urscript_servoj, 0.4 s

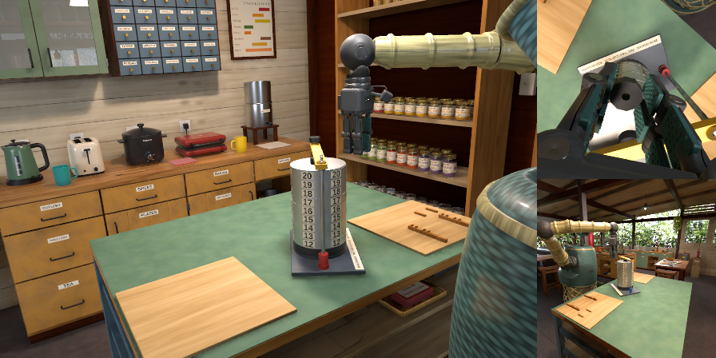R joints 133 33 75 104 -53 -92 -139, 627 -52 318, 0 0 -100, -43 90 0, 31. Torso joints 537. Camera -212 561 529, 88 -38 -27, -41 -91 -6
servoj([2.3270, 0.5838, 1.3133, 1.8113, -0.9315, -1.6067, -2.4286])
rq_move(185)
set_torso([0.537])

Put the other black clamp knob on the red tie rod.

servoj([2.3405, 0.4656, 1.4136, 1.7682, -0.8601, -1.6363, -2.5496])
rq_move(210)
